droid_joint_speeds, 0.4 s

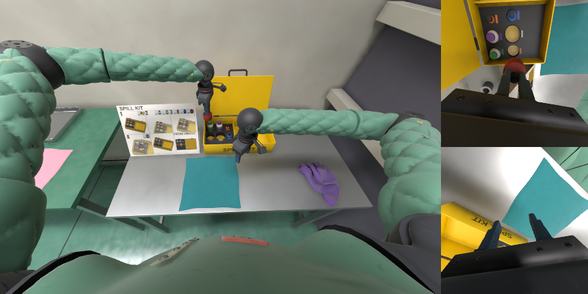R joints 67 50 -84 136 -109 92 42, 506 -143 202, 0 0 -100, -68 73 0, 60. L joints 94 26 -106 97 -88 76 -38, 781 3 242, -1 0 -100, -95 32 1, 17. Torso joints 801. Base. Head -5 52. Camera 141 -11 752, 61 -5 -79, -9 -100 0

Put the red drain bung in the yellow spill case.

[0.00, 0.00, 0.00, 0.00, 0.00, 0.00, 0.00, 0.46, -0.16, -0.05, -0.06, -0.09, -0.14, -0.12, 0.00, 0.91, 0.000, 0.000, 0.000, 0.000, 0.00, 0.00]
